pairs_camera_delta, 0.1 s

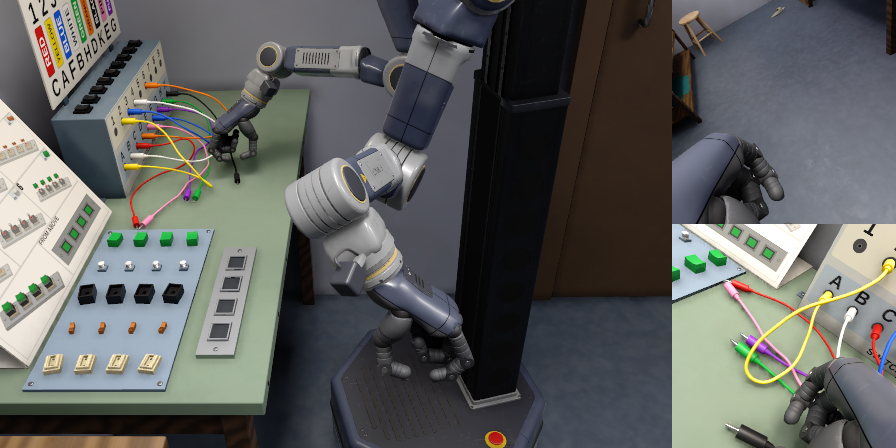R -220 -136 1431, 8 92 38, -98 13 -12, 10, tips 17 30 107, 17 65 108, 7 44 74, -10 41 66, -21 39 60. L 94 177 734, -5 92 39, -100 -6 3, 10, tips 18 -29 106, 18 -65 107, 6 -43 74, -10 -40 66, -22 -39 59. Base. Camera 1531, -4 -81 -58

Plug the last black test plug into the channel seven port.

R: position x=+1 y=+19 z=+0 rotation rx=+0.1 ry=-0.4 rz=-0.3 grip=+1 thumb thumb_x=+0 thumb_y=+0 thumb_z=+0 index index_x=+0 index_y=+0 index_z=+0 middle middle_x=+0 middle_y=+0 middle_z=+0 ring ring_x=+0 ring_y=+0 ring_z=-1 little little_x=+0 little_y=+0 little_z=+0 | L: position x=+0 y=+0 z=+0 grip=+1 thumb thumb_x=+0 thumb_y=+0 thumb_z=+0 index index_x=+0 index_y=+0 index_z=+0 middle middle_x=+0 middle_y=+0 middle_z=+0 ring ring_x=+0 ring_y=+0 ring_z=+0 little little_x=+0 little_y=+0 little_z=-1 | base forward=+0 left=+0 turn_left=+0.0
